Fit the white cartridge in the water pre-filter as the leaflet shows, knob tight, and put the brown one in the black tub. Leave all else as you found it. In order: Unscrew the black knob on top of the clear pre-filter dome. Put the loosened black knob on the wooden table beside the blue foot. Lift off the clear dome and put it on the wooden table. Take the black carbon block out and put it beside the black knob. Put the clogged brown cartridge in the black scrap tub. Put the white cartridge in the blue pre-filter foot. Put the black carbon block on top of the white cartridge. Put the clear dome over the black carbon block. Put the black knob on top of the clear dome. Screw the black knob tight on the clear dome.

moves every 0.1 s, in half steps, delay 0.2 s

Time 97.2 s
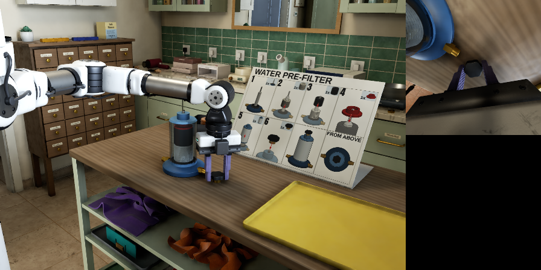C519 R512607471500600500597500522037e424542492

hold
R499486502
R497460503500498500500e496486502
R491434508500492500500e486474504
R482414516500484500500e478460505
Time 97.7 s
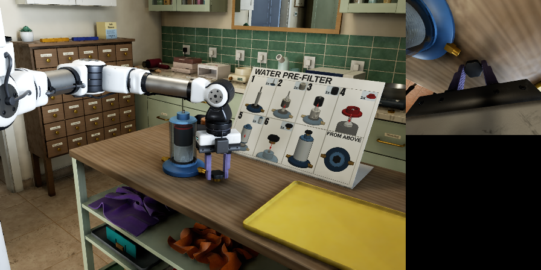C519 R512605471500600500597500522037e424542492

R477400522500480500500e476452504
R473396524500478500500
R471396526499476502500
R469396529499474502500
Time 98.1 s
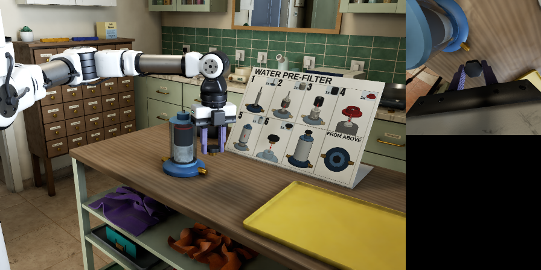C519 R508586475500600500594500534037e420534493

R465408531500470500500
R458426536500466500500
R454448537500464500500e453450495
R453468536499462502500e449450492
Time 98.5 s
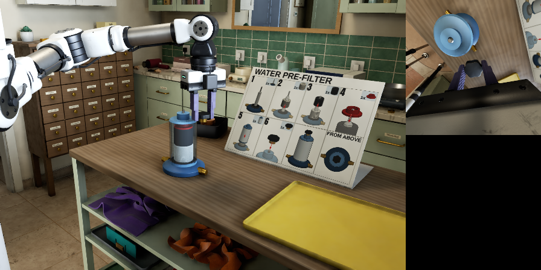C519 R501565481501600500585499553037e413523493

R455484533500464500500
R459494531500468500500
R470498522500476500500
R485500509
